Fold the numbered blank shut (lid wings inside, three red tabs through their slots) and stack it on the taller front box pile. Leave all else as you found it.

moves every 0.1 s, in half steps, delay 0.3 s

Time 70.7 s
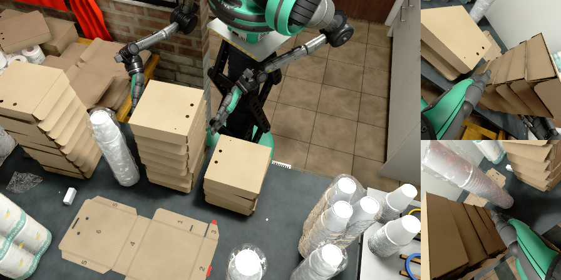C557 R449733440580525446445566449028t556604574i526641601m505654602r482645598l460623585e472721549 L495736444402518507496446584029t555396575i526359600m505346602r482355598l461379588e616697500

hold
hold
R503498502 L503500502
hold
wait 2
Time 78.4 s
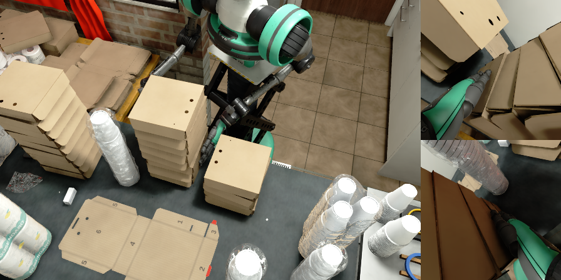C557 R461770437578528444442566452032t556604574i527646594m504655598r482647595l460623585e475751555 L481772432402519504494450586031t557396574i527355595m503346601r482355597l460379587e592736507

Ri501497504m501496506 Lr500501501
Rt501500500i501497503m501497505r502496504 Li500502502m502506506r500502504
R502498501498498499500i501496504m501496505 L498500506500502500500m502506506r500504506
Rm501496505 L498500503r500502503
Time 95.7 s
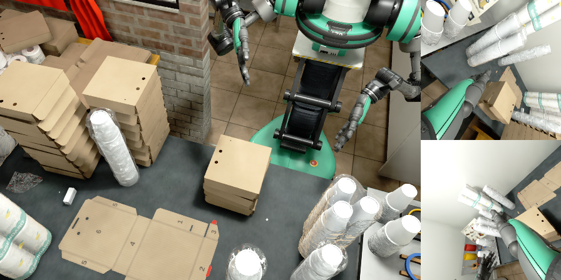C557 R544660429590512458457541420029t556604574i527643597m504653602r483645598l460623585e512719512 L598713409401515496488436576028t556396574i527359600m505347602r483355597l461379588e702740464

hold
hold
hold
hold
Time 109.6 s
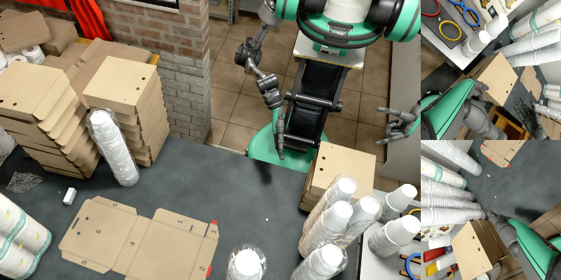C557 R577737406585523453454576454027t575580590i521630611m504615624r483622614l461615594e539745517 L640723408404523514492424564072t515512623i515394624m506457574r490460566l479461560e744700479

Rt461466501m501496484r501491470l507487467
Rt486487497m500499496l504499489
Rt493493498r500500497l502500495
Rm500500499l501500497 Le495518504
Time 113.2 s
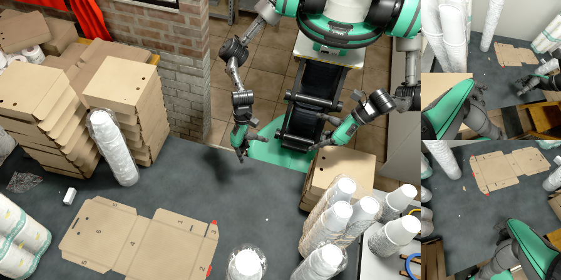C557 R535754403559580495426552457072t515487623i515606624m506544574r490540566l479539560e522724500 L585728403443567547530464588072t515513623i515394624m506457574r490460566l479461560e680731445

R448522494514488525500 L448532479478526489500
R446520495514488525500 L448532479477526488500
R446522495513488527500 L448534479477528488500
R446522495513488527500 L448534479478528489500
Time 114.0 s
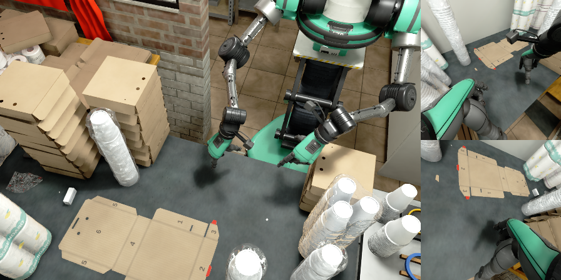C557 R511764401525595520419532451072t515488623i515606624m506544574r490540566l479539560e523716490 L564743394476588540560481578072t515513623i515394624m506457574r490460566l479461560e660720437

R448522496513488527500 L466574482492508497500
R448522496513488527500 L470586483496502499500e461484509
R452522494512488524500 L476590482e461476506
R468512496508492516500 L488558486e473482503
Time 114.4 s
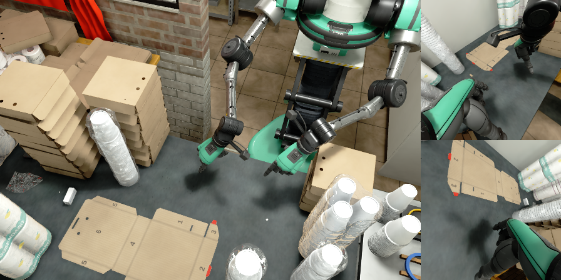C557 R498769401504595531418521447072t515488623i515606624m506544574r490540566l479539560e525713485 L556755389487594533569485571072t515513623i515394624m506457574r490460566l479461560e649715438

L496522495
L500502500
hold
R502500501
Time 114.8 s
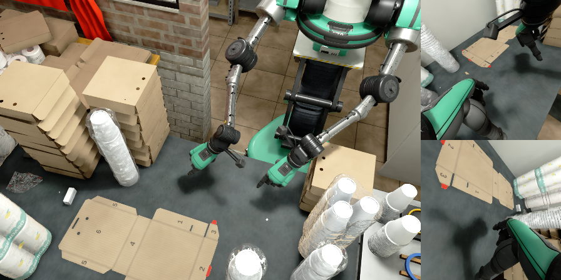C557 R491772400491593537419515443072t515488623i515606624m506544574r490540566l479539560e528711481 L553768386487594532569485571072t515513623i515394624m506457574r490460566l479461560e643711439

hold
R501502498
R501502498
hold
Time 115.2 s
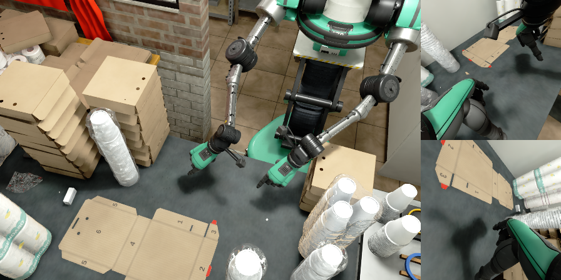C557 R491772400491593536419515443072t515488623i515606624m506544574r490540566l479539560e528711481 L553768386487594532569486571072t515513623i515394624m506457574r490460566l479461560e643712439

hold
hold
B502498500
B507496499
L498500499 B513493499
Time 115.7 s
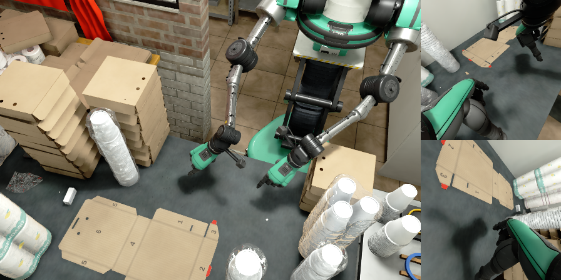C557 R491772400491593536419515443072t515488623i515606624m506544574r490540566l479539560e529711480 L553768386487594532569486571072t515513623i515394624m506457574r490460566l479461560e643712439

B518489499
B522486498
B526484497
B529482497
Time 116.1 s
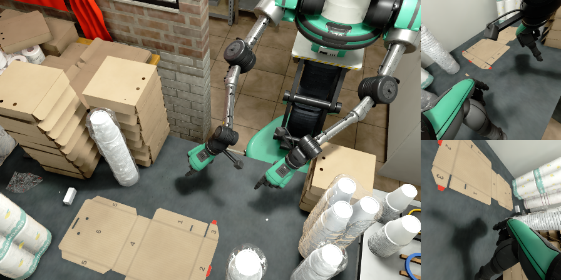C557 R487772397491593536419514443072t515488623i515606624m506544574r490540566l479539560e524711477 L549767383487594532569486571072t515513623i515394624m506457574r490460566l479461560e639712435

B532479498
B535478497
B537477497
B538477497
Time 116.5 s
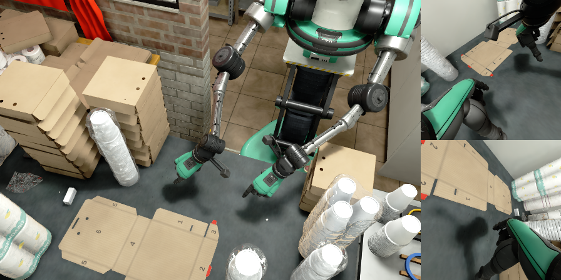C557 R475772389491593536419515444072t515488623i515606624m506544574r490540566l479539560e513711469 L536768375487594532570486570072t515513623i515394624m506457574r490460566l479461560e627712426

B538476497
B538477496
B536477496
B535478497
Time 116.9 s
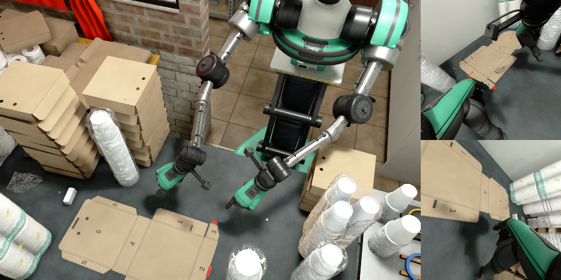C557 R459772378492593537418515445072t515488623i515606624m506544574r490540566l479539560e498711458 L520768363488594532570485570072t515513623i515394624m506457574r490460566l479461560e612712414

B532480498
B531482498
B527485497
B522487497
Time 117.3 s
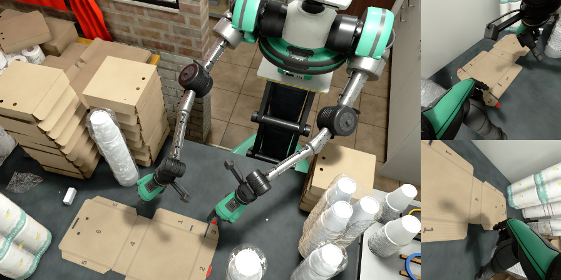C557 R444773367492593537418515445072t515488623i515606624m506544574r490540566l479539560e483711450 L505768352488594533571485569072t515513623i515394624m506457574r490460566l479461560e598712404

R509492514 B516490498
B510493499
B505496500
L508498506
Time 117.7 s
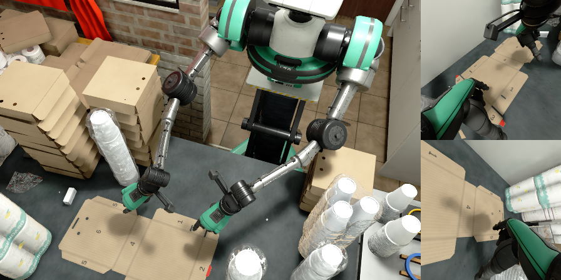C557 R434772362492593537417515446072t515488623i515606624m506544574r490540566l479539560e473712444 L495768346488594532572485568072t515513623i515394624m506457574r490460566l479461560e590713396

R506494509 L510494510
hold
R504498508
hold
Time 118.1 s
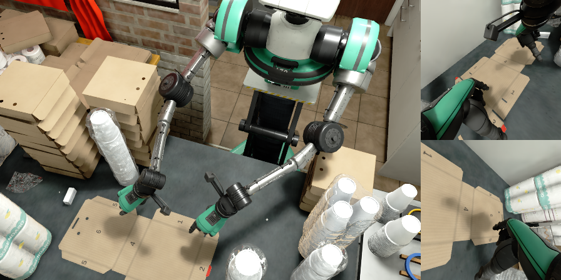C557 R433772361492593537417515446072t515488623i515606624m506544574r490540566l479539560e471712444 L494768345488594533572485568072t515513623i515394624m506457574r490460566l479461560e589713395

hold
hold
hold
hold
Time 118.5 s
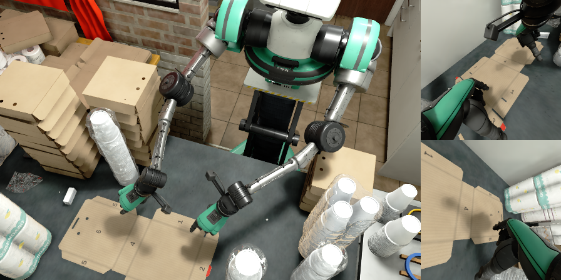C557 R433772362492593537417515446072t515488623i515606624m506544574r490540566l479539560e471712444 L494768346488594533572485568072t515513623i515394624m506457574r490460566l479461560e590713395

Re521502481
Re530512480
Re535516479
Re535512479
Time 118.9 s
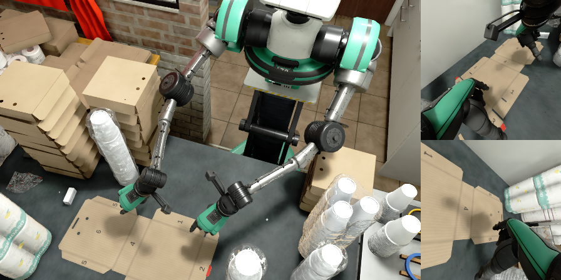C557 R433772362492593537417515446072t515488623i515606624m506544574r490540566l479539560e472713444 L494768346488594532572485568072t515513623i515394624m506457574r490460566l479461560e589713395

Re537510477
Re537506477
Re536504474
Re533500475
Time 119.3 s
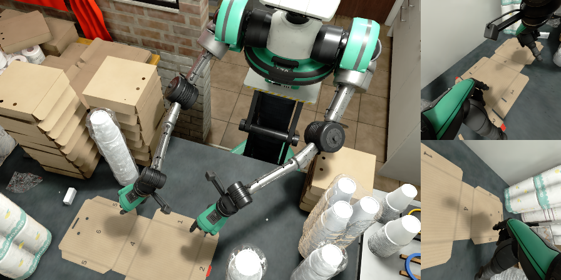C557 R433772362493593537417515446072t515488623i515606624m506544574r490540566l479539560e477718443 L494768346488594533572485568072t515513623i515394624m506457574r490460566l479461560e590713395

hold
R504498505
hold
hold
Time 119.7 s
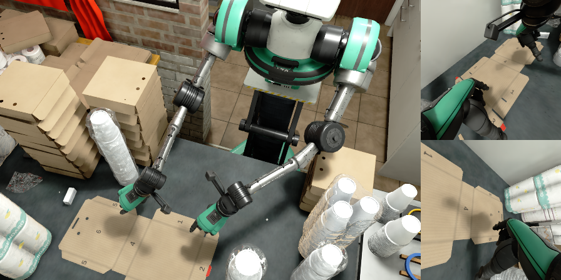C557 R433772362493593537417515446072t515488623i515606624m506544574r490540566l479539560e482721442 L494768346488594533572485568072t515513623i515394624m506457574r490460566l479461560e590713395

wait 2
Le489474492
Le492464487
Le491464486
Le487468491
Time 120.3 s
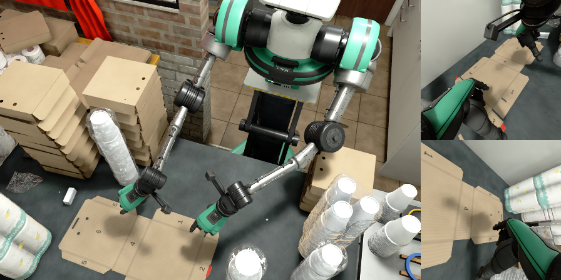C557 R433772362492593537417515446072t515488623i515606624m506544574r490540566l479539560e481721442 L494768346488594533572485568072t515513623i515394624m506457574r490460566l479461560e590712394

Le485468494
Le484468495
Le481472499
hold
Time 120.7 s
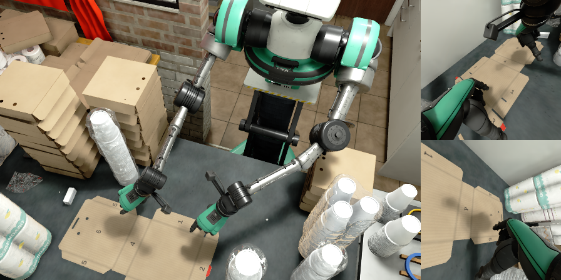C557 R433772362492593537417515446072t515488623i515606624m506544574r490540566l479539560e481721442 L494768346488594533572485568072t515513623i515394624m506457574r490460566l479461560e592706390

hold
hold
R502534507 L528532499
R501566508 L555566489
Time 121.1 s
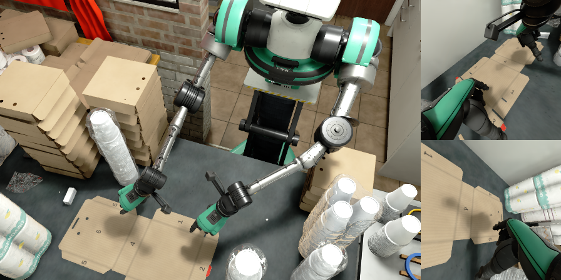C557 R433772362492593537417515446072t515488623i515606624m506544574r490540566l479539560e481721442 L494768346488594533572485568072t515513623i515394624m506457574r490460566l479461560e591702388

R504574508 L567586483498500499500
R504558505 L562580483
R502540507 L543560492
R503524510 L520538503
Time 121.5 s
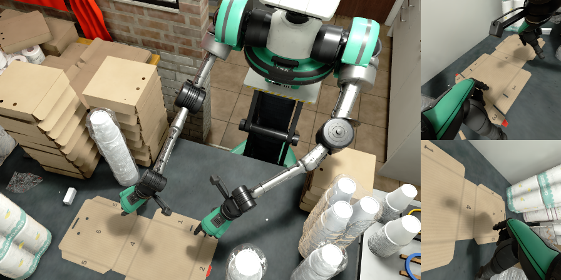C557 R433781362493593537417515446072t515488623i515606624m506544574r490540566l479539560e484721441 L501777343488594533572485568072t515513623i515394624m506457574r490460566l479461560e596708389

R506518512 L506524509
R507514515 L506520509
R507506515 L506510509500500500500
R505500514500500500500
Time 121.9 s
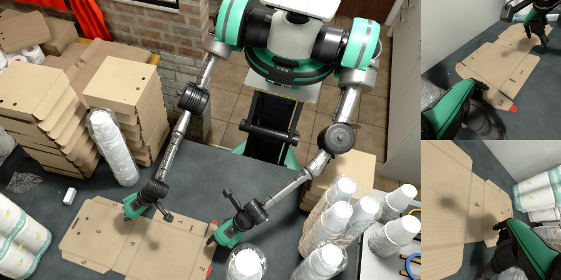C557 R433790362493593537417515446072t515488623i515606624m506544574r490540566l479539560e486718437 L507789341489594533572485568072t515513623i515394624m506457574r490460566l479461560e595713391

hold
hold
hold
hold
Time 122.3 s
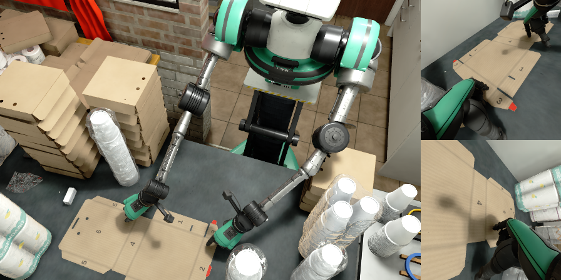C557 R433792362493593537417515446072t515488623i515606624m506544574r490540566l479539560e486717436 L507792341489594533572485568072t515513623i515394624m506457574r490460566l479461560e594713393

hold
R507492515 L507496510
hold
hold
hold
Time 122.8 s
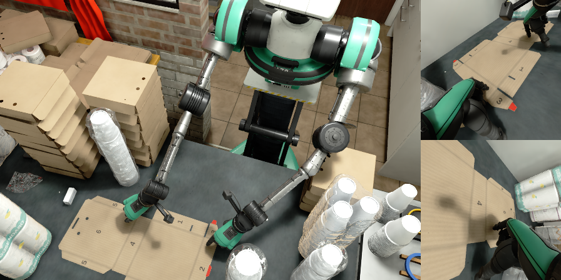C557 R433792362493593537417515446072t515488623i515606624m506544574r490540566l479539560e486717436 L507792341489594533572485568072t515513623i515394624m506457574r490460566l479461560e594713392

hold
R505500514 L504498508
R507502515 L506504509
L507504508
hold
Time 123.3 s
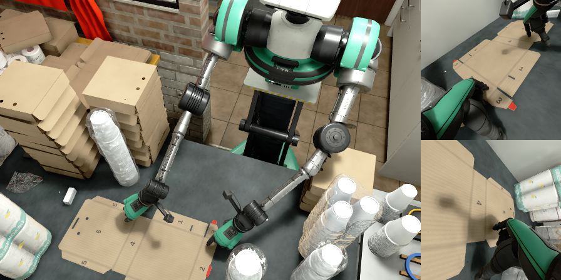C557 R433792362493593537417515446072t515488623i515606624m506544574r490540566l479539560e486718437 L507792341489594533572485568072t515513623i515394624m506457574r490460566l479461560e594713392

hold
hold
R505498514 L507500515
R506502519498496499500 L510502530498498499500
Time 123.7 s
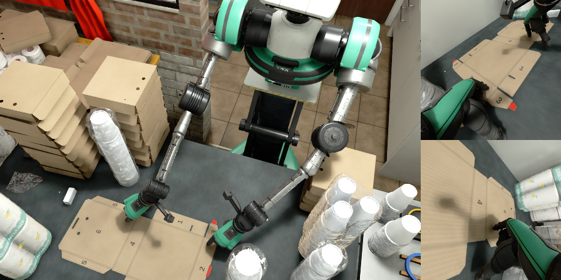C557 R433792362493593537417515446072t515488623i515606624m506544574r490540566l479539560e486718437 L507793341488594532572486568072t515513623i515395624m506457574r490460566l479461560e593714393

R508506526497494500500 L514504545501496498500
R509510529499494502500 L515506551501494498500
R507512528500494500500 L514506552501494498500i501505502
R507510525501494498500i501497501 L513508549
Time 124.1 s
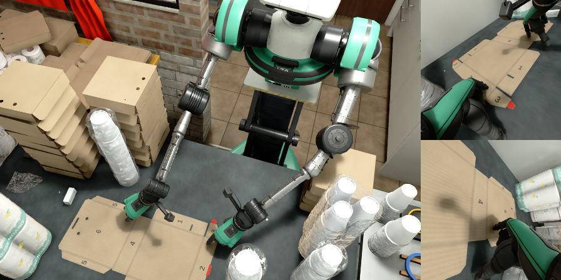C557 R433793364492593536419514444073t515488623i515607623m506544574r490540566l479539560e485723441 L508793345487594532571486569074t515513623i515391622m506457574r490460566l479461560e600715391

R504510525502496497500i502496502 L513510547502496497500i500506502
R505510524502496497500 L512510548502496497500i499507502
R504512525502494497500i503494503 L512512551502496497500i499508503
R501512523502492497500i503493503 L510514554504494495500i499509503
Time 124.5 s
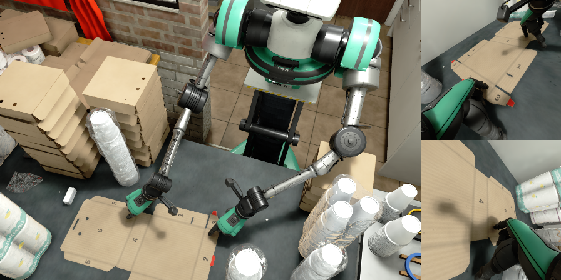C557 R434794367489593535421513440074t515487623i513609622m506544574r490540566l479539560e483728448 L510793354485594530568487572074t515513623i516390622m506457574r490460566l479461560e608715389

R500512520502494497500i503492503 L507514555504494495500i499510503
R499514519504494495500i504492503 L504516555504494495500
R497514518504492495500 L503516557505494496500i500510503
R499516519505492496500 L503518560506494495500i501511504
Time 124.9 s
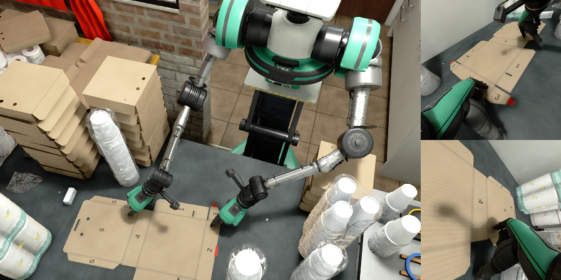C557 R434794370487593533424512436073t515487623i514607623m506544574r490540566l479539560e482732453 L511793363484594529565488575074t515513623i515391622m506457574r490460566l479461560e613716389

R499516519505494496500 L504516552i501513504
R500516517i504496502 L502516534i502515505
Li501515504
Li501515504
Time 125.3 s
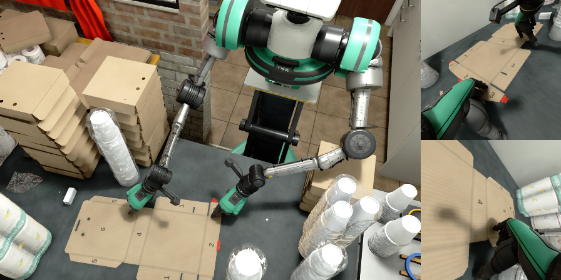C557 R433794372484593532428511432071t515487623i514604624m506544574r490540566l479539560e481734457 L511794372482594528562489578074t515513623i514390622m506457574r490460566l479461560e616719390

Li502516505
Li502517505
Ri504497501 Li502518505
hold
hold
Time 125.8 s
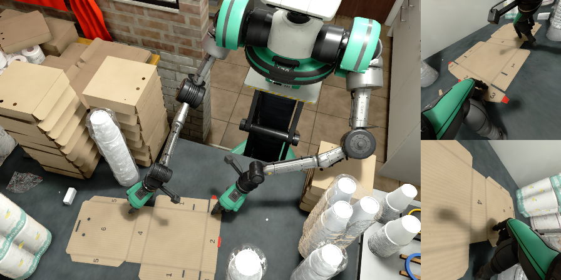C557 R433794372484593532428511432072t515488623i515605624m506544574r490540566l479539560e481734458 L510793373482594528562489578073t515513623i515392623m506457574r490460566l479461560e616719390

hold
Ri504498501 L506518512i501515504
hold
Ri504499501
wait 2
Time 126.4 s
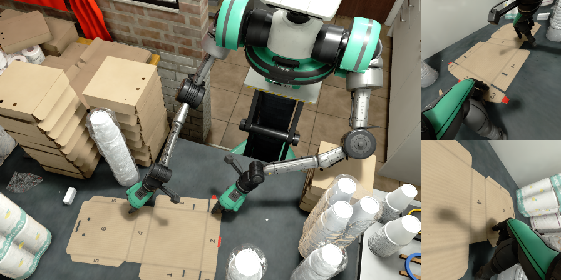C557 R433794372484593532428511432071t515488623i515604624m506544574r490540566l479539560e481734458 L510793373481594528562489578072t515513623i516395624m506457574r490460566l479461560e616719390

Ri504498500
hold
Li499512502
Ri503499500
hold
